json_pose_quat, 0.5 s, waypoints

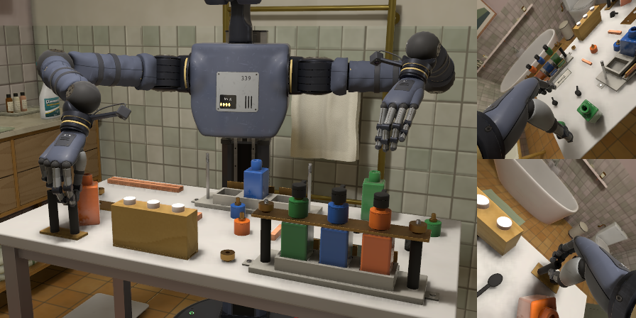R 653 -273 936, 0 0 -100, 100 -8 0, 11, tips 16 32 124, 24 59 125, 7 57 125, -10 40 63, -21 39 57. L 474 390 1041, 0 0 -100, -87 50 0, 96, tips 15 12 123, 21 -106 124, 4 -106 125, -13 -107 122, -28 -104 102. Base. Camera 1655 211 1277, -96 -13 -24, -13 99 0
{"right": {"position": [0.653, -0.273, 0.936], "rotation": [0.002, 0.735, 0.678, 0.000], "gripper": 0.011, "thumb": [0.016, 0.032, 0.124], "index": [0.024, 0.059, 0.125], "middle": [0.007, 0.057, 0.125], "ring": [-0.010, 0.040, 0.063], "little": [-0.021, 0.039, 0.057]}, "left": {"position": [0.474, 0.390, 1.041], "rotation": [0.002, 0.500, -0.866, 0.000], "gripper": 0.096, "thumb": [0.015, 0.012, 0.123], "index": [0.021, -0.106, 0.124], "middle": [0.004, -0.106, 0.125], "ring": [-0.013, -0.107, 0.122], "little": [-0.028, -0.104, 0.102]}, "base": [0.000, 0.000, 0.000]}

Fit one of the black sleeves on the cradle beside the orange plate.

{"right": {"position": [0.650, -0.262, 0.991], "rotation": [0.003, 0.726, 0.687, -0.001], "gripper": 0.000, "thumb": [0.016, 0.041, 0.121], "index": [0.023, 0.054, 0.124], "middle": [0.006, 0.052, 0.123], "ring": [-0.010, 0.041, 0.058], "little": [-0.021, 0.039, 0.054]}, "left": {"position": [0.474, 0.390, 1.042]}}
